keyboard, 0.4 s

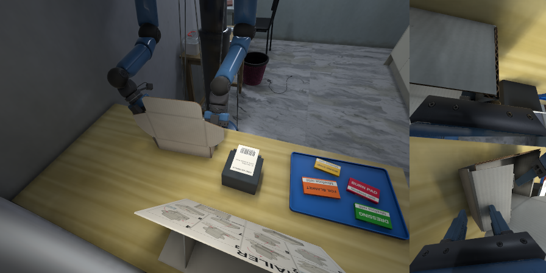R -244 549 577, 48 83 -27, 81 -54 -23, 48. L -8 602 504, -16 79 -59, 96 0 -27, 13. Base. Camera 635, -6 75 66, 100 7 0

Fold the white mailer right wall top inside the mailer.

R> d32 f10 s11 k2 e2 j15 x1 L> x5
